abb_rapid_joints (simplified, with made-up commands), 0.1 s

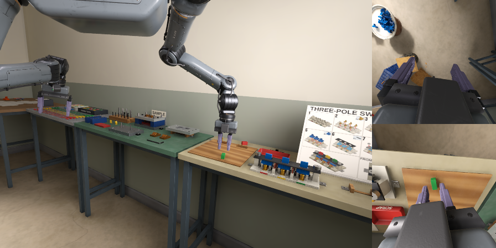R joints 63 -18 117 103 61 -32 28, 270 -422 56, 0 0 -100, 35 94 0, 30. L joints -23 15 3 129 14 -100 13, 314 358 177, 10 20 -97, 38 -91 -15, 94. Torso joints 609. Base. Camera -573 -210 334, 98 -4 -21, -3 -100 5
T_ROB_R: MoveAbsJ [63.4,-18.2,116.9,103.4,60.6,-32.5,27.6], v10, fine, tool0;
T_ROB_R: g_MoveTo 29.7;
T_ROB_L: MoveAbsJ [-23.4,14.7,2.8,128.8,13.7,-100.4,12.5], v10, fine, tool0;
T_ROB_L: g_MoveTo 94.0;
Set_torso [609.0];
Set_base [0.0,0.0,0.0];

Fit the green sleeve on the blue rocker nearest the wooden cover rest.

T_ROB_R: MoveAbsJ [63.3,-18.0,117.1,102.8,60.1,-32.3,28.8], v30, fine, tool0;
